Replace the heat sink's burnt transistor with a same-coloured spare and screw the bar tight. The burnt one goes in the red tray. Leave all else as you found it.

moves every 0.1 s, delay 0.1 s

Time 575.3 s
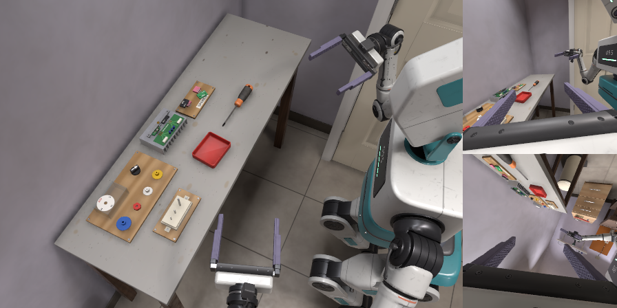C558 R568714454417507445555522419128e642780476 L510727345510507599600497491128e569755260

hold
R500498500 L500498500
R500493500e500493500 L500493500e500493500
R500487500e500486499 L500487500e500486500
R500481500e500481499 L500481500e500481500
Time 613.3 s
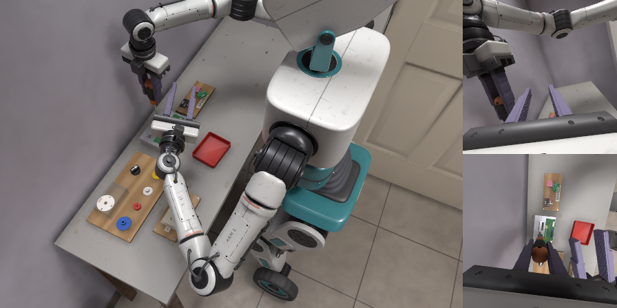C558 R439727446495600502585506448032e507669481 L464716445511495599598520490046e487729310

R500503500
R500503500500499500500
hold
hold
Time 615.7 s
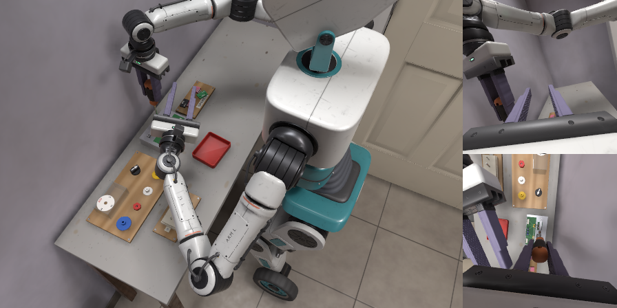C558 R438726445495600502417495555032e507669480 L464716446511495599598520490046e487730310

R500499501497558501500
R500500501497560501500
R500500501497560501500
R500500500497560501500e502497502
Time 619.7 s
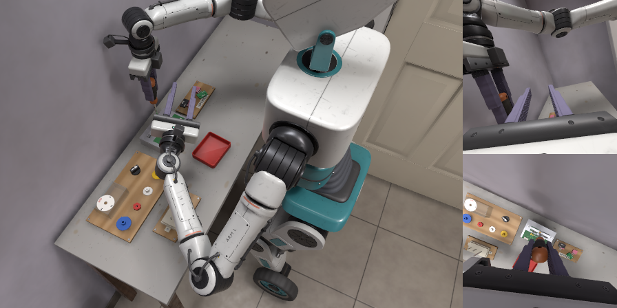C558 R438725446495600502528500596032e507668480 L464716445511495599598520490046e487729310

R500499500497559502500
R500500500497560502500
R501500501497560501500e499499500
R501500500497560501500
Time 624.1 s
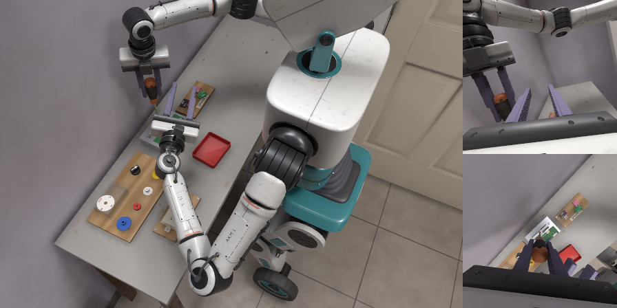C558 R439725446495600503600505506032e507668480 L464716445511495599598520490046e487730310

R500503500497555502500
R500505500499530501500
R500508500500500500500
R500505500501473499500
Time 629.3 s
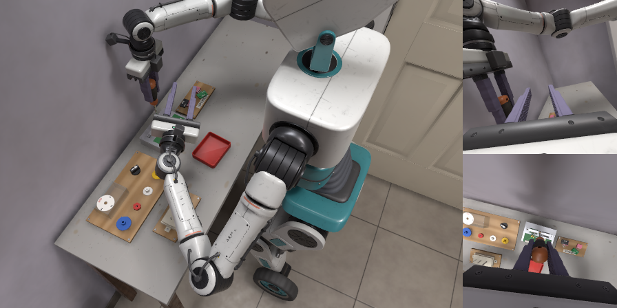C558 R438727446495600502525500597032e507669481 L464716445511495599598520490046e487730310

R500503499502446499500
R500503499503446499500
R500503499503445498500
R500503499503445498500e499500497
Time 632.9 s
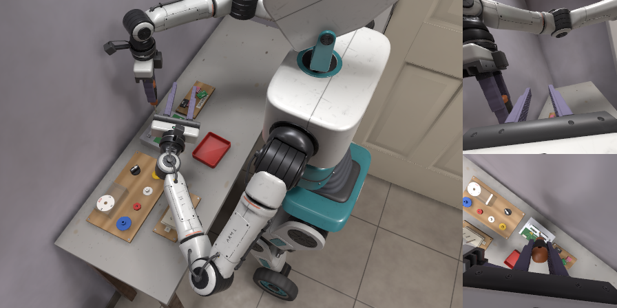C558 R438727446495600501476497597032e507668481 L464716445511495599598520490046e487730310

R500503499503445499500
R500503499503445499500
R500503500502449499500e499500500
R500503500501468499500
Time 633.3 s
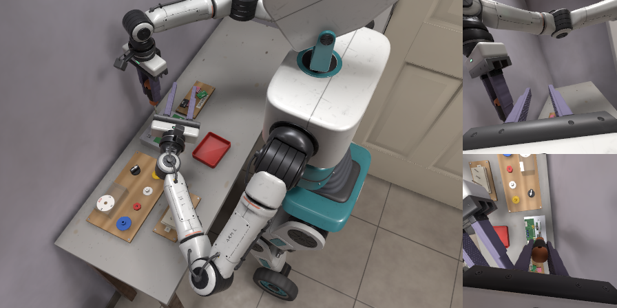C558 R438727445495600502415495552032e507669480 L464716445511495599598520490046e487730310

hold
hold
hold
R500498500499508500500
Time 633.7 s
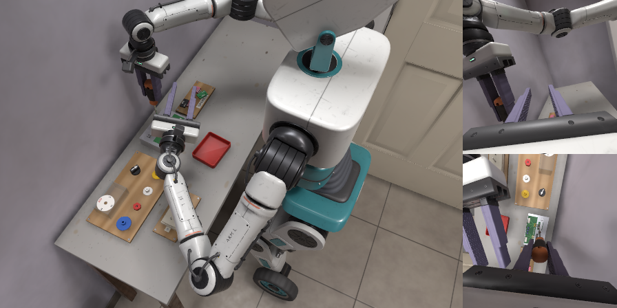C558 R438727445495600502410495543032e507668480 L464716445511495599598520490046e487730310

R499493500499519500500
R499493500498536500500
R500497500498551501500e501498500
R500500500497558501500
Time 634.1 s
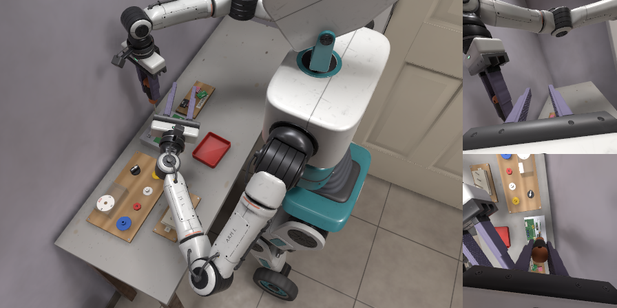C558 R438725445496600501434496575032e507668479 L464716445511495599598520490046e487730310

R500499501497560501500e502496502
R501500501497560501500
R501499501497560501500
R501500501497560501500
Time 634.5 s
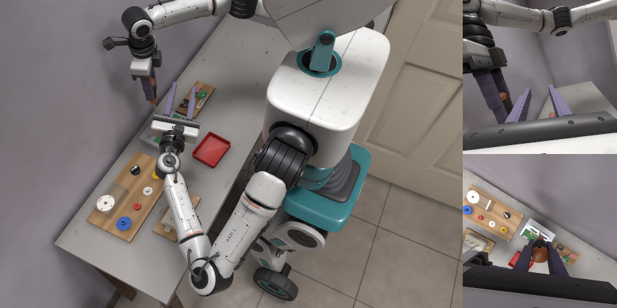C558 R438725446495600502528500596032e507667480 L464716445511495599598520490046e487729310

R500500501498560501500
R500500500497560501500e500498500
R501500499497560502500
R501499500497560502500
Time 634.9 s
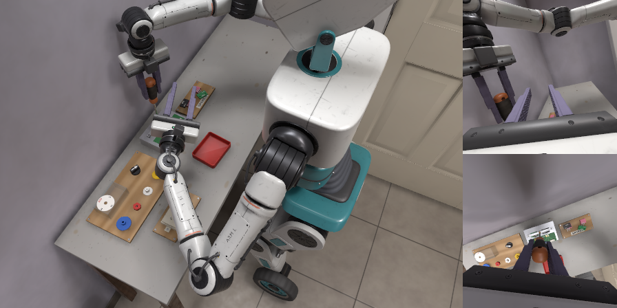C558 R438725446495600502588503548032e507667480 L464716445511495599598520490046e487729310

R501500500497559501500e500497499
R501501499497559501500
R500502499498555501500
R500505500499530501500
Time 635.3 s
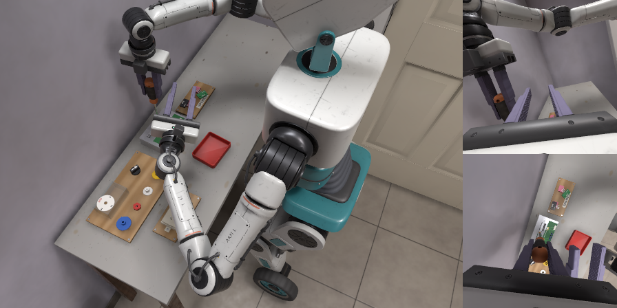C558 R439725446495600503593506463032e507666480 L464716445511495599598520490046e487730310

R500508500500500500500
R500506501501473500500
R500503501502456499500
R499503500503448499500e499501500
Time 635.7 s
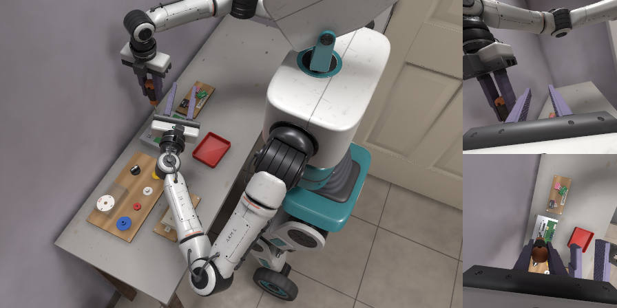C558 R439727446494600503598506481032e507668481 L464716445511495599598520490046e487730310

R499503500503446498500
R499503500503445499500
R499503500502445499500e500499501
R499503500502446498500
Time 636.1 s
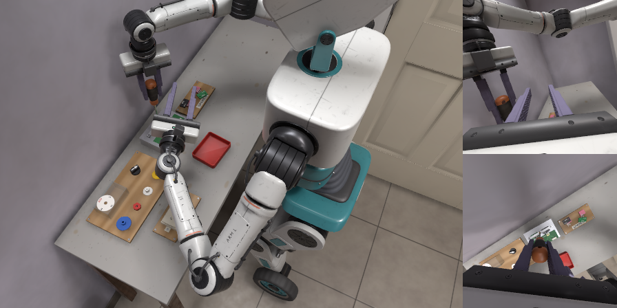C558 R438727446494600502587504549032e507668481 L464716445511495599598520490046e487729310

R499503500503446498500
R499503499503446499500
R500503499503446499500
R500503499503445499500e500499500
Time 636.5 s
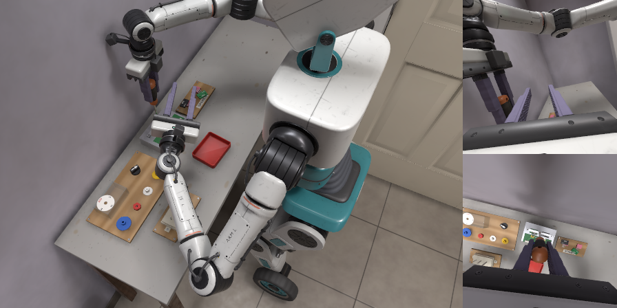C558 R438727446495600502526500597032e507668481 L464716445511495599598520490046e487730310

R500503500503445498500
R499503500502446498500
R500503500502446498500
R500503499503446499500
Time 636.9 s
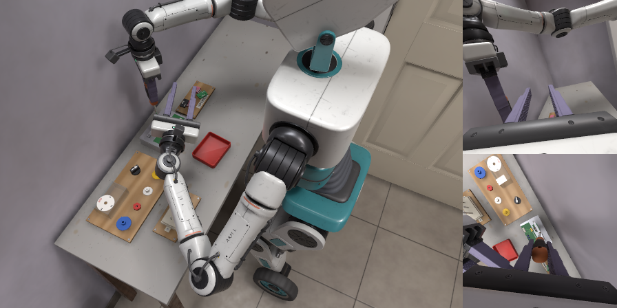C558 R438727446495600501440496580032e507669480 L464716445511495599598520490046e487730310

R501503499503449499500e499499499
R500503500502468499500
R500503500500488499500
hold
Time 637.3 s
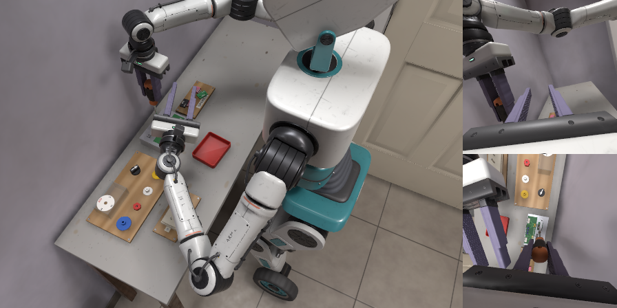C558 R438727445495600502410495543032e507668480 L464716445511495599598520490046e487729310

hold
R500501500500505500500
R500498500500510500500
R500492500500508500500
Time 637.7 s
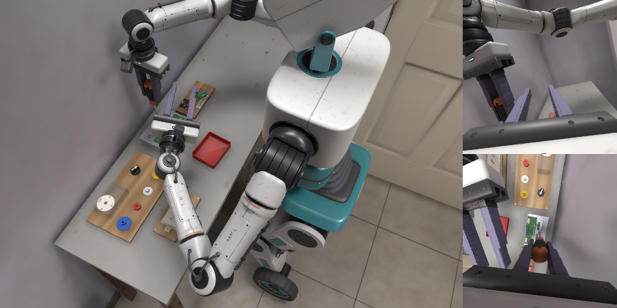C558 R438727445495600502413495550032e507668480 L464716445511495599598520490046e487730310

R501486500499504500500 L500500500500500500478
R503481503499504500500 L499502501498500501500
R506480509498508501500 L497505502495500501500
R512485517496516501500 L495510502490500502500
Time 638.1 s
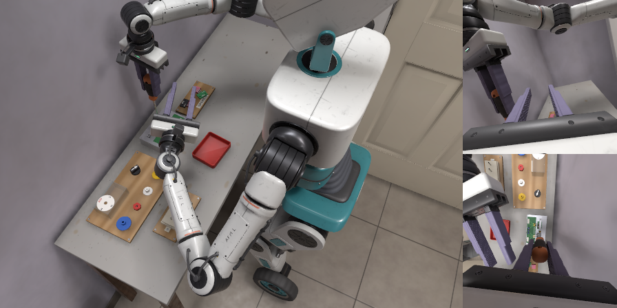C558 R439721446495600501417495555032e507666480 L464717446511497599597520490046e487729310

R517492525493524501500 L492515503485500503500
R520498530491529501500e521502549 L490518503482501504500
R523502532490531500500 L488520502480501505500
R524502533490533499500 L488520502479500505500
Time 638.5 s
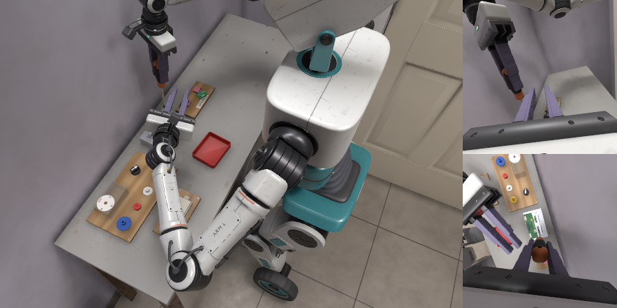C558 R448718459491599492448503585032e517666503 L460725447511524596596523483024e473714310

R524502533490533497500 L488520502480500504500
R523502533490533497500 L487520501480501504500
R523502533490532496500 L487520501479501504500
R524502534489532495500e537506532 L488519501479501504500
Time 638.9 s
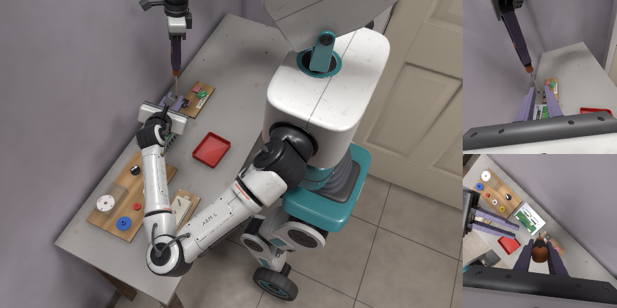C558 R458719474488598482495518598032e531671520 L454733448510553584594522475024e464708318

R524502534489532495500 L488519500480501505500
R524501533489532494500 L488518500480501505500
R523502533488531493500 L488518500479502504500
R523502533488531492500 L488518499479502503500
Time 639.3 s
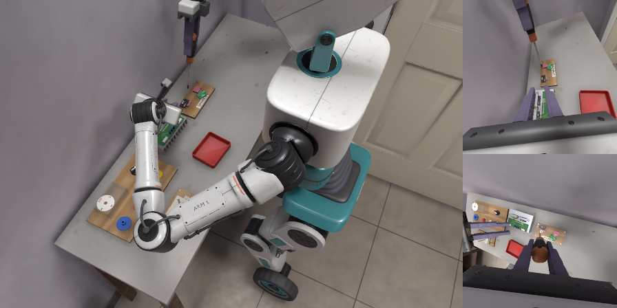C558 R467719486485595473537531588032e543673529 L449740448507573568593520468024e458706328

R523502534488531491500 L489518499480502503500
R524501533488530491500 L488517499480502504500
R524501533487530490500 L488516499480502504500
R523501533487530489500 L488516499479502504500
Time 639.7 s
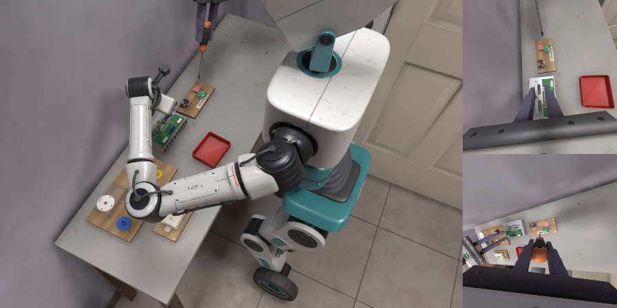C558 R478720503482590462579537549032e563677537 L444749447505592538590513459024e451700348

R523502533487529488500e530501506 L488516498479502503500
R523502532487527488500e527500505 L489515498481502503500
R522502530488525488500e524502503 L489513498482502503500
R517501524490520490500e517503502 L491511499485502502500
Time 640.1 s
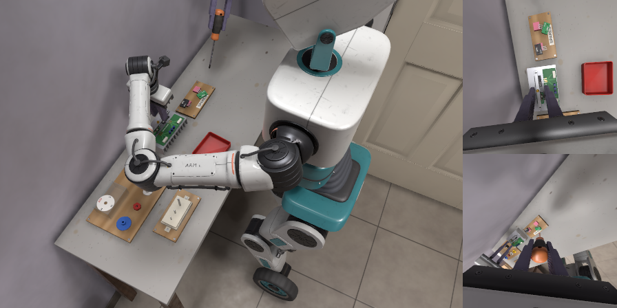C558 R487721515480586453595528510032e573678539 L439755447502599513589504454024e450696362

R511500517493514493500e511500501 L493507500490501502500
R506500509497507496500 L497504499495500501500
hold
L500500500
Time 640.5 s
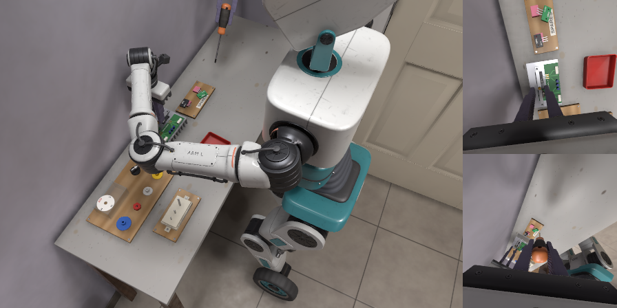C558 R492721522479584450598519491032e578678539 L437757446500600500588499453024e451694373

R500500499500500500500
hold
L500501500
L500505500
L500509499
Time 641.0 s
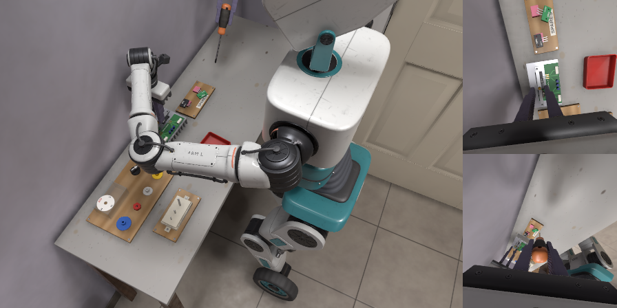C558 R492721521479584450598519491032e578678539 L437757446500600500588500453024e451694373

L500512499
L499513499
L499511500
L500507501
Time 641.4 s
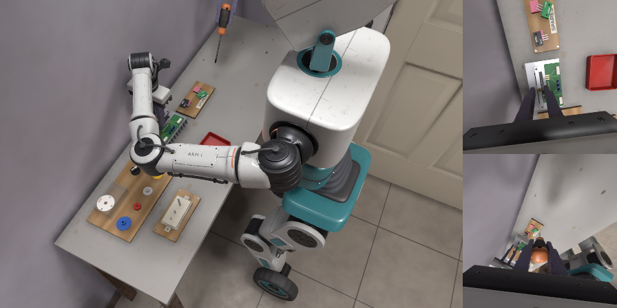C558 R492721521479584450598519491032e578678539 L437762446500600500588500453024e452696373

hold
hold
L500500500500500501476
hold
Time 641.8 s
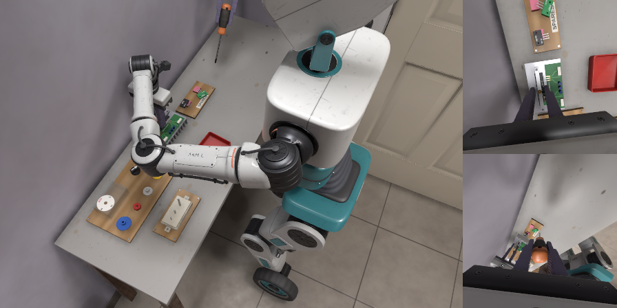C558 R492721521479584450598519491032e578678539 L437764446500600500588500453024e452697373

hold
hold
hold
hold
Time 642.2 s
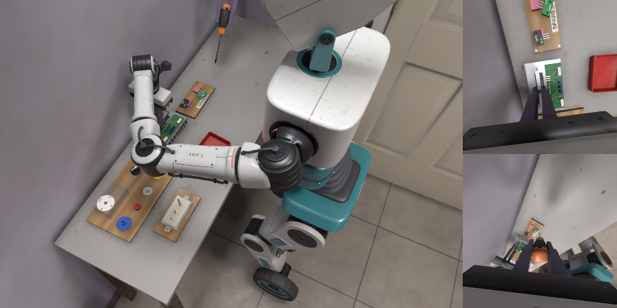C558 R492721521479584450598519491032e578678539 L437764446499600500588500453009e452697373

hold
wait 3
L499500499
hold
hold
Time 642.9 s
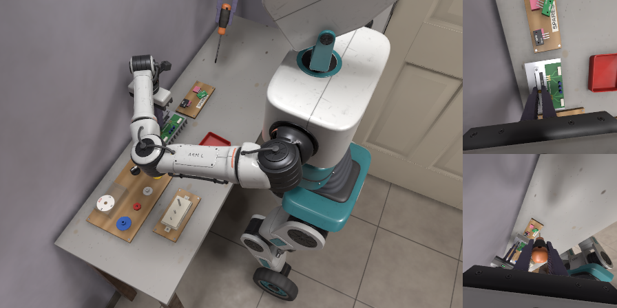C558 R492721521479584450598519491032e578678539 L437764446500600500588500453009e452697373

L500494500
L500489500
L502487500
L505489501
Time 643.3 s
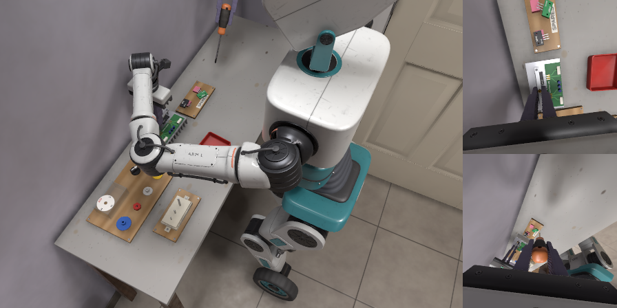C558 R492721521479584450598519491032e578678539 L437761446499600500588500453009e452696373

L514489504
L525489507
L536493510
L543496512
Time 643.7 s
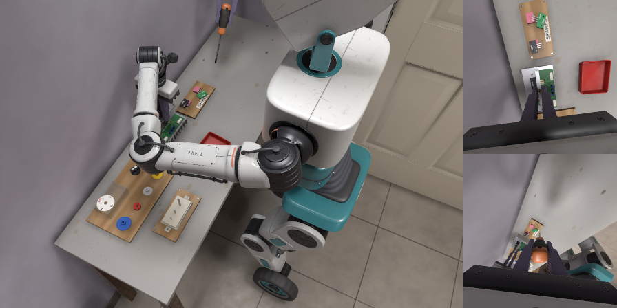C558 R492721521479584450598519491032e578678539 L444757448499600500588501453009e452695373

L548499512
L549499513
L548499513
L548499513
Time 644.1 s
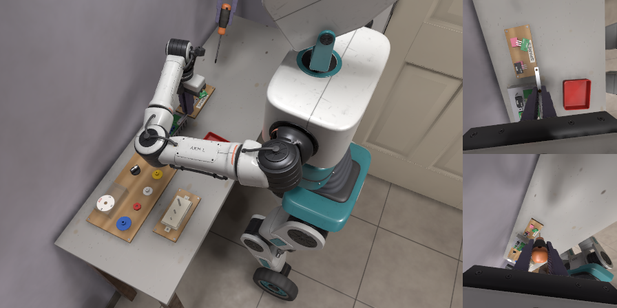C558 R492721521479584450598519491032e578678539 L465756454499600500588501453009e454696379

L548499512
L546499512
L541501511
L535503509
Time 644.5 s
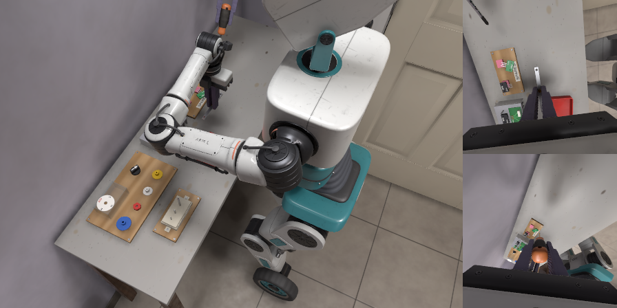C558 R492721521479584450598519491032e578678539 L487756460499600500588501453009e459698391

L525503507
L516503504
L508502502
hold
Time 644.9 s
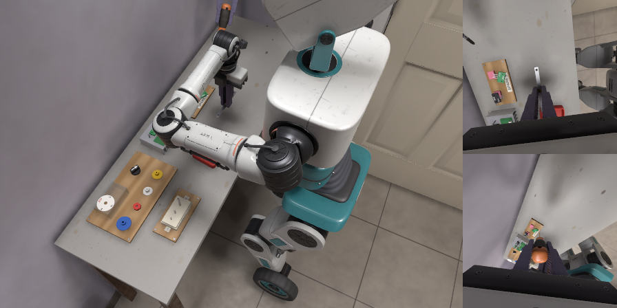C558 R492721521479584450598519491032e578678539 L495757462499600500588501453009e462699395

hold
hold
L500508500
L500517500
L499526500
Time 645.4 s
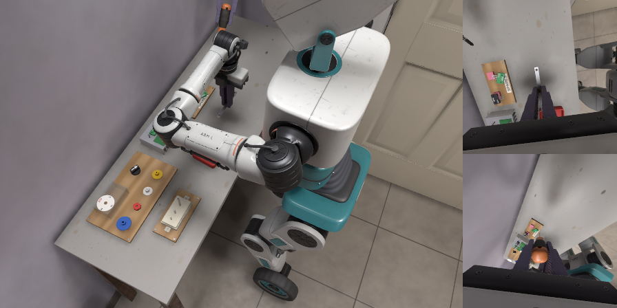C558 R492721521479584450598519491032e578678539 L495759462500600500588500453009e463701395

L499531500
L500530500501501499500
L500524500
L500516500
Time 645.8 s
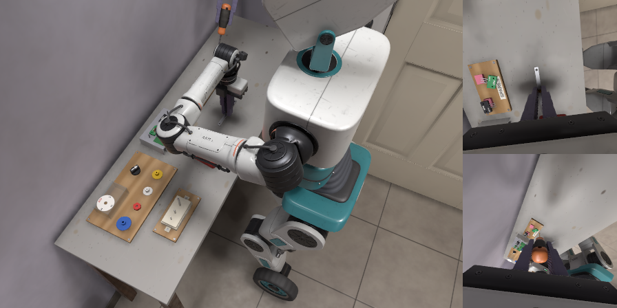C558 R492721521479584450598519491032e578678539 L495772462500600500588500452009e464706393

L501509500500500500515
hold
L500501500
L500500500
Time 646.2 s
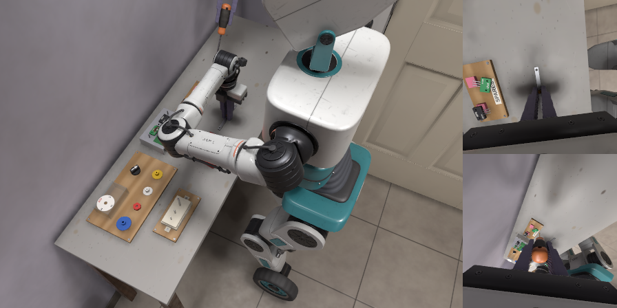C558 R492721521479584450598519491032e578678539 L495775462500600500588500452009e464707393

hold
hold
hold
hold
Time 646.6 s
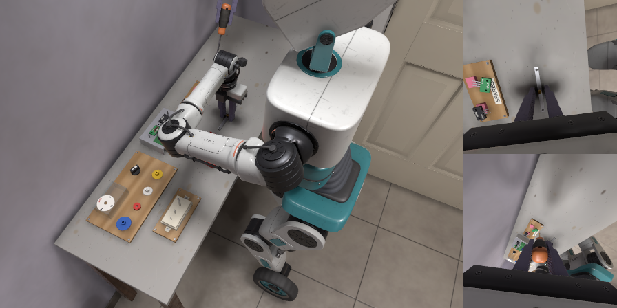C558 R492721521479584450598519491032e578678539 L495775462500600500588500452024e464707393

hold
hold
L500493500
L500485500500500500507e499497501
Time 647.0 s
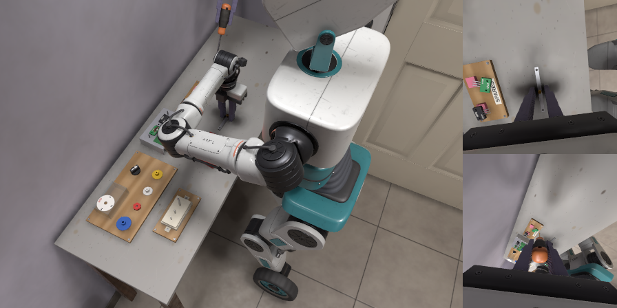C558 R492721521479584450598519491032e578678539 L495775462500600500588500452024e464707393

L500477500
L499472499
L491472496
L482477493
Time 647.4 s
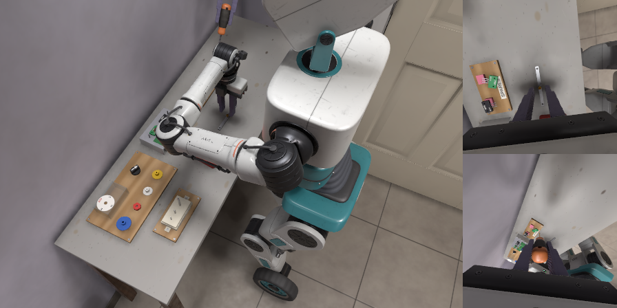C558 R492721521479584450598519491032e578678539 L495766462500600501588500452031e463704393

L469485487
L458492482
L452496480
L450498479
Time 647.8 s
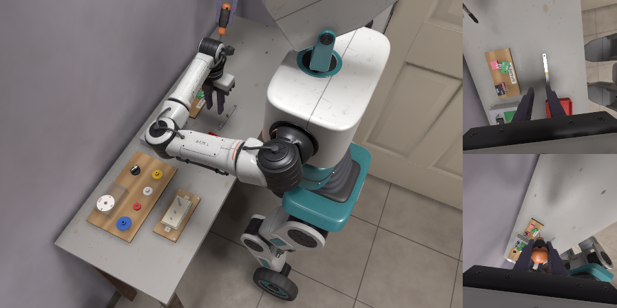C558 R492721521478584450598519491032e578678539 L482759456500600501588500452031e457700386

L449498479
L448498479
L448498479
L449498478
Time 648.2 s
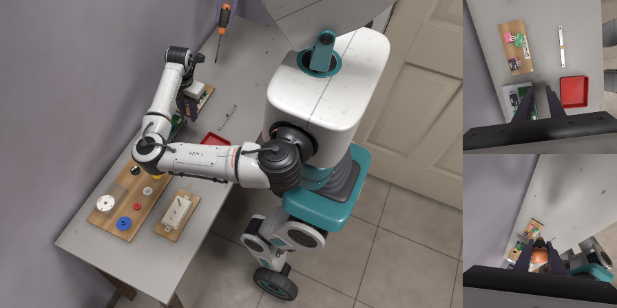C558 R492721521478584450598519491032e578678539 L457758446501600501588500452031e451696370

L450498479500499501500
L453499481
L463499485
L474499489
